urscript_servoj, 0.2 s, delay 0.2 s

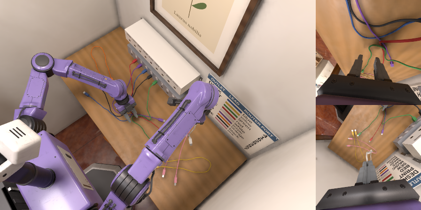R joints 142 -5 10 43 42 -123 91, 587 -150 393, -2 2 -100, 60 80 0, 4. L joints 101 54 67 111 -52 -62 -27, 465 115 70, -1 -47 -88, 100 -1 -1, 34. Torso joints 721. Base. Camera 290 -302 1220, 26 31 -91, 78 -63 1
servoj([2.4759, -0.0935, 0.1742, 0.7563, 0.7363, -2.1547, 1.5847]) # right
rq_move(245) # right
servoj([1.7694, 0.9387, 1.1638, 1.9428, -0.9122, -1.0748, -0.4673]) # left
rq_move(162) # left
set_torso([0.721])
set_base([0.000, 0.000, 0.0000])

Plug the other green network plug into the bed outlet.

servoj([2.4919, -0.1201, 0.1125, 0.7662, 0.7840, -2.1388, 1.9003]) # right
rq_move(255) # right
servoj([1.8394, 0.9656, 1.1950, 1.9664, -0.8269, -1.1681, -0.4407]) # left
